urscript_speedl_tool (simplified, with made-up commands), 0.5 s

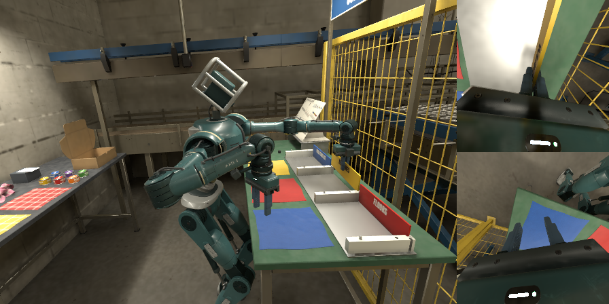R 80 403 660, -1 100 0, -52 -1 86, 46. L 540 462 1073, 1 100 6, 100 -1 -2, 4. Base. Camera 559, -2 30 95, 100 7 0

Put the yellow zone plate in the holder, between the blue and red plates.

right: speedl(in_tool([0.000, 0.000, 0.000, 0.00, 0.00, 0.00]), a=5)
right: rq_move(149)
left: speedl(in_tool([0.001, 0.000, 0.007, 0.01, -0.03, 0.00]), a=5)
left: rq_move(255)
set_base([0.000, 0.000, 0.000])
